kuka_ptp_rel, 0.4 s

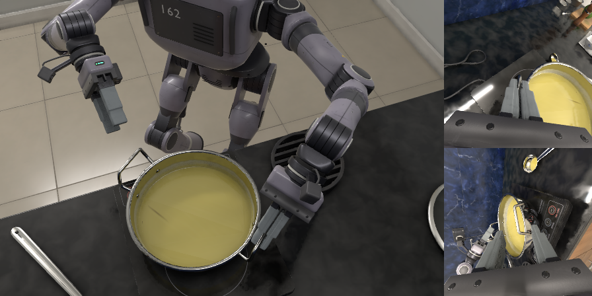R joints 84 4 -47 78 -120 70 84, 574 78 223, 54 69 -49, -7 -54 -84, 46. L joints 96 51 -64 58 -95 69 4, 657 431 188, 73 -21 -65, -10 -98 20, 7. Torso joints 281. Camera 936 485 868, -51 -24 -83, -43 90 0

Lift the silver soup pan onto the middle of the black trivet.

L: PTP_REL {A1 0.08, A2 -1.49, A3 0.75, A4 -3.45, A5 1.79, A6 0.39, A7 -4.27}
L: GRIP(0.0)
